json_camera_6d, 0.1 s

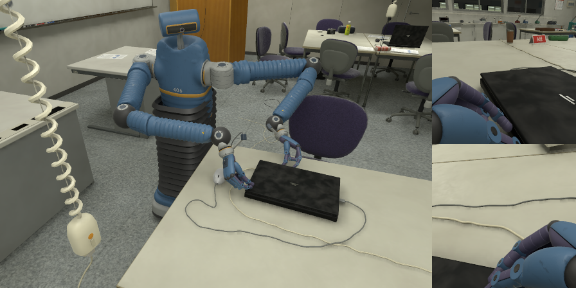R 140 168 1167, 72 66 20, -41 65 -64, 0, tips 15 32 144, 18 50 141, 1 36 83, -9 32 71. L 335 98 1316, -21 94 -29, -90 -7 43, 20, tips 15 -16 144, 13 -68 143, 6 -35 79, -9 -31 70. Camera 1525, 1 -86 -51
{"right": {"position": [0.140, 0.168, 1.167], "rotation": [0.553, -0.375, -0.744, -0.414, 0.651, -0.636], "gripper": 0.000, "thumb": [0.015, 0.032, 0.144], "index": [0.018, 0.050, 0.141], "middle": [0.001, 0.036, 0.083], "ring": [-0.009, 0.032, 0.071]}, "left": {"position": [0.335, 0.098, 1.316], "rotation": [-0.381, -0.348, -0.857, -0.901, -0.068, 0.429], "gripper": 0.020, "thumb": [0.015, -0.016, 0.144], "index": [0.013, -0.068, 0.143], "middle": [0.006, -0.035, 0.079], "ring": [-0.009, -0.031, 0.070]}}

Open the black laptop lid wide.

{"right": {"position": [0.140, 0.178, 1.175], "rotation": [0.560, -0.361, -0.746, -0.416, 0.656, -0.629], "gripper": 0.008, "thumb": [0.015, 0.031, 0.144], "index": [0.011, 0.075, 0.147], "middle": [-0.001, 0.034, 0.081], "ring": [-0.009, 0.032, 0.071]}, "left": {"position": [0.330, 0.095, 1.308], "rotation": [-0.462, -0.350, -0.815, -0.875, 0.030, 0.483], "gripper": 0.019, "thumb": [0.014, -0.017, 0.144], "index": [0.016, -0.068, 0.143], "middle": [0.007, -0.034, 0.081], "ring": [-0.009, -0.032, 0.070]}}
